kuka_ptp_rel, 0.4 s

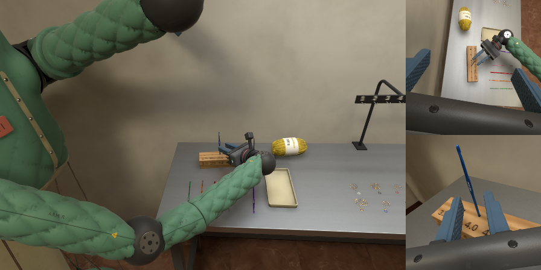R joints 47 -14 -62 52 -66 84 -91, 614 451 96, -75 64 -18, 65 76 0, 29. L joints 109 -22 74 143 -81 -111 -116, 462 516 559, 68 0 -74, 0 -100 0, 110. Torso joints 776. Camera 729 -457 757, -18 82 -54, 98 18 -6

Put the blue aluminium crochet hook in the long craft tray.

R: PTP_REL {A1 -0.85, A2 -0.81, A3 -0.56, A4 0.25, A5 -0.30, A6 -0.94, A7 0.03}
R: GRIP(23.6)
L: PTP_REL {A1 -0.02, A2 -0.05, A3 0.00, A4 -0.03, A5 0.03, A6 0.03, A7 0.08}
